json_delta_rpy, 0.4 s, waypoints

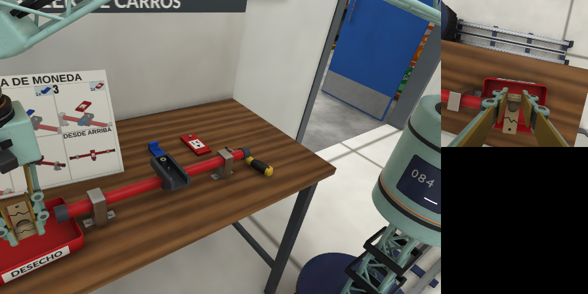R 1003 -385 926, -3 1 -100, 100 5 -3, 33. Base. Camera 980 128 1420, -55 -63 -55, -80 59 12

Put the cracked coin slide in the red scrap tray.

{"arm": {"position": {"x": 5.0, "y": -0.3, "z": -18.4}, "rotation": {"roll": -0.5, "pitch": -1.9, "yaw": 0.1}, "grip": 0.00}, "base": {"forward": 0.1, "left": 0.0, "turn_left": 0.0}}
